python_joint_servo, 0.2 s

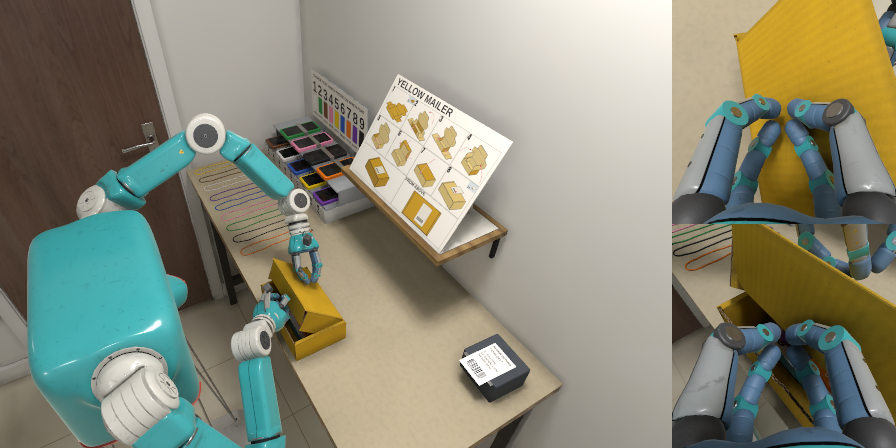R joints 24 30 -47 136 -163 58 -19, 374 -9 969, 57 72 -40, 38 -66 -65, 12, tips 0 -13 123, 11 0 123, 0 13 123, -13 0 123. L joints 121 27 -141 87 -145 -40 20, 471 6 991, -12 -67 -73, -78 -40 49, 13, tips 0 13 123, 13 0 123, 0 -13 123, -10 0 122. Torso joints 462. Base. Camera 152 -762 1900, 35 67 -65, 89 -46 0
right.servo_j([0.418, 0.531, -0.828, 2.372, -2.853, 1.015, -0.339])
right.gripper.move(0.012)
right.move_thumb(0.000, -0.013, 0.123)
right.move_index(0.011, 0.000, 0.123)
right.move_middle(0.000, 0.013, 0.123)
right.move_ring(-0.013, 0.000, 0.123)
left.servo_j([2.112, 0.476, -2.459, 1.527, -2.530, -0.700, 0.354])
left.gripper.move(0.013)
left.move_thumb(0.000, 0.013, 0.123)
left.move_index(0.013, 0.000, 0.123)
left.move_middle(0.000, -0.013, 0.123)
left.move_ring(-0.010, 0.000, 0.122)
torso.move(0.462)
base.move(0.000, 0.000, 0.000)

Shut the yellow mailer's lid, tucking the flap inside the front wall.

right.servo_j([0.419, 0.537, -0.828, 2.369, -2.844, 1.007, -0.341])
right.move_thumb(0.000, -0.013, 0.124)
right.move_index(0.019, 0.000, 0.125)
left.servo_j([2.108, 0.481, -2.455, 1.554, -2.524, -0.678, 0.343])
left.move_middle(0.000, -0.014, 0.123)
left.move_ring(-0.022, 0.000, 0.126)
